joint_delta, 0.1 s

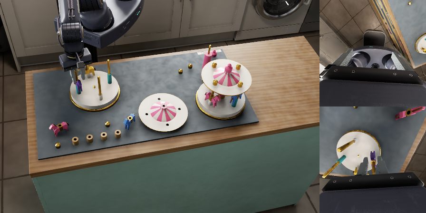R joints 60 6 0 102 -12 55 -17, 228 -555 157, 0 0 -100, -60 -80 0, 26. L joints -54 9 -7 84 -13 102 46, 304 55 423, 0 0 -100, 0 -100 0, 110. Torso joints 583. Base. Camera 919 -1418 1276, -24 60 -76, 90 42 6

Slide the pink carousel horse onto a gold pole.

R499500497484503516515504 B500500500
